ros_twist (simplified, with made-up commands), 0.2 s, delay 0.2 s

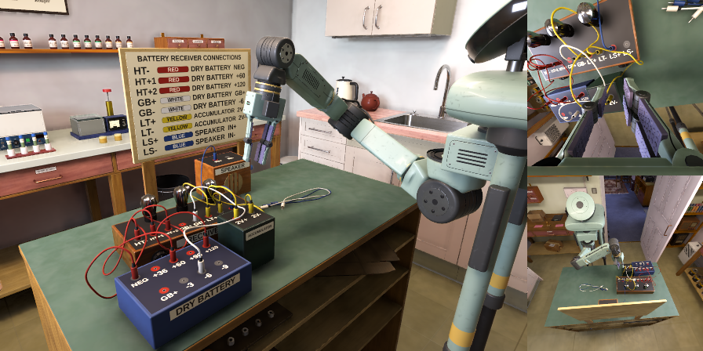R 586 316 234, 5 23 -97, -31 -92 -23, 25. Base. Camera -23 864 482, 68 -65 -35, -69 -73 1

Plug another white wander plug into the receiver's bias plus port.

twist: {linear: {x: 0.151, y: -0.204, z: -0.044}, angular: {x: -0.27, y: -0.12, z: 1.38}}
gripper: {position: 0.025}
cmd_vel: {linear: {x: 0.000, y: 0.000}, angular: {z: 0.00}}
